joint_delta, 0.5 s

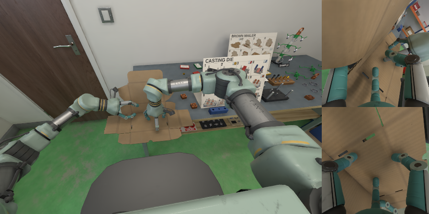R joints 85 17 -101 94 -124 93 111, 483 -36 16, 0 0 -100, -49 87 0, 84, tips 0 -55 146, 44 25 146, -38 24 145. L joints 52 41 -60 85 -81 57 -95, 559 82 60, 16 -87 -46, -21 -49 85, 52, tips 0 34 147, 29 -16 146, -30 -17 147. Torso joints 328. Base. Head -8 48. Camera 101 -10 561, 66 -9 -74, -14 -99 0

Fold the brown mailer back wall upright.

R487500495491495488495505t500499501i500501501m495501501 L510537457602371426510484t500500500i491501497m500500500 B500500500
